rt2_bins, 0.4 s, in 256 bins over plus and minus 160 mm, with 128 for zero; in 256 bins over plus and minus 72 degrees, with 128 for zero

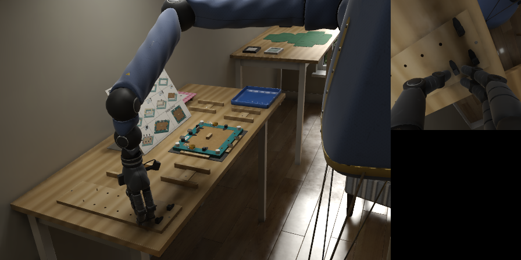R 689 137 35, -1 0 -100, -71 70 1, 20, tips 0 -22 177, 15 20 178, -15 21 178. Base. Camera 228 1042 773, 26 -87 -43, -96 -26 -6

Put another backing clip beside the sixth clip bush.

0 128 127 127 128 128 127 238 128 133 128 128 124 128 128 124 128 128 128 128
